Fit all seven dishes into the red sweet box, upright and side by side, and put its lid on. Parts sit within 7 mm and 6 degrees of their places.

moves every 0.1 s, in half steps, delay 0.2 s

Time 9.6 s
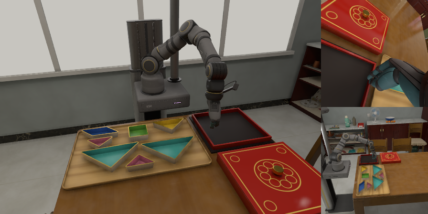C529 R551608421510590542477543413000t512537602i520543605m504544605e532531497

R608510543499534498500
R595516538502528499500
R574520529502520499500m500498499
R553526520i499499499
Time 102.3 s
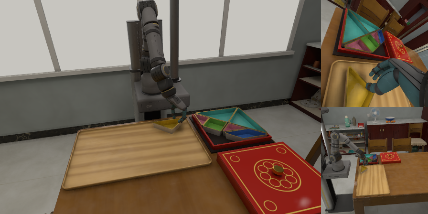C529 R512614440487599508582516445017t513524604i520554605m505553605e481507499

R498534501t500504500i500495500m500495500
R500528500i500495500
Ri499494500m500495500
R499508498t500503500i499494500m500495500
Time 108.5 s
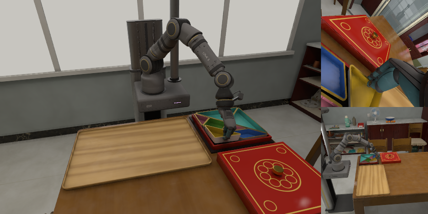C529 R557615407494599510506510401000t512530604i520540605m504542605e516525482

R498512496507500501500
R499512498
R498510496505500502500t507531484i496490495m500488492
R498510496507500501500
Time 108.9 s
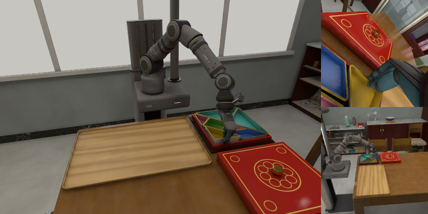C529 R557617407493599514505514401000t512530604i520540605m504542605e516526480

R498508496
hold
hold
hold
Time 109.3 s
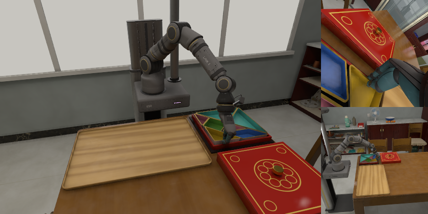C529 R557619406493598517505517402000t513530604i521539605m504541604e516528478

Rt505526488i496492497m500490494
Rt502510497i498497499m500496498
Rt500499500i501500500m500501500
Rt500499500i501501500
Rt500499500m500502500
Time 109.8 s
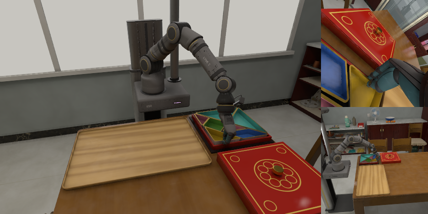C529 R557619406493598517505517402000t513529604i520541605m504542605e516528478

Rt501499500i500503501m500502500
Rt501497499i501506501m500505500
Rt501494499i500516500m500509500
Rt500496500i499515499
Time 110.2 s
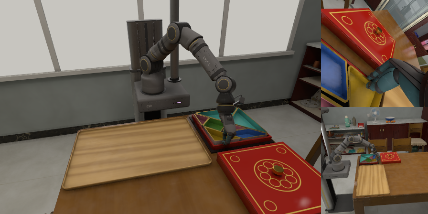C529 R557619406493598517505517402004t513526605i521541605m504544605e516528478

Rt500500501i499510500m501505501
Rt500503501i499503500
Rt500503500i500499500
hold
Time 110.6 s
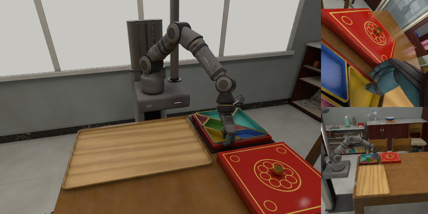C529 R557619406493598517505518402019t513523605i520556606m505553605e516528478

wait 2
R500482500t500495500i500504500m500505500
R501460497497498499500t500490500i500510500m500511500
R506436486495494498500t500485500i500514500m500515500
R516424469489488497500i500511500
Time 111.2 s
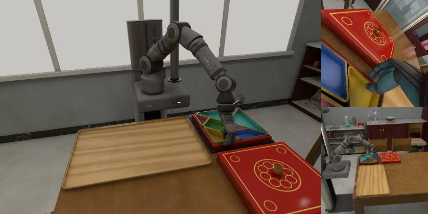C529 R557616406493598517505517402025t513521605i520558605m505558606e515527479

R531432443486482494500
R547448421484476490500
R554472409484476490500
R554488404484478490500
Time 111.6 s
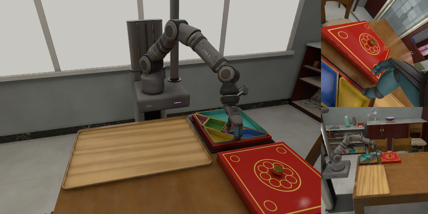C529 R562605398495599509514510402047t513510605i520569605m505569606e514527477

R547500412486482491500
R541506424489486492500
R530512441
R522516457
